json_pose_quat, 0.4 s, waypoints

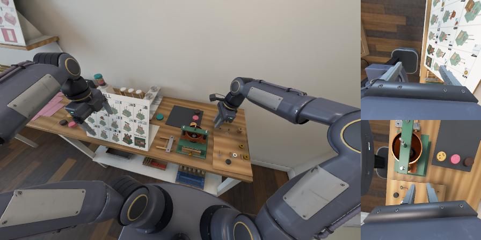R 471 -67 173, -5 21 -98, 97 23 0, 28. L 271 408 281, -1 -1 -100, 100 0 -1, 100. Base. Camera 47 20 657, 63 16 -76, 24 -97 0
{"right": {"position": [0.471, -0.067, 0.173], "rotation": [0.087, -0.617, -0.779, -0.066], "gripper": 0.028}, "left": {"position": [0.271, 0.408, 0.281], "rotation": [0.001, -0.709, -0.705, 0.005], "gripper": 0.100}, "base": [0.000, 0.000, 0.000]}

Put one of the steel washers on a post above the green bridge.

{"right": {"position": [0.537, -0.162, 0.055], "rotation": [0.000, -0.503, -0.864, 0.000]}}
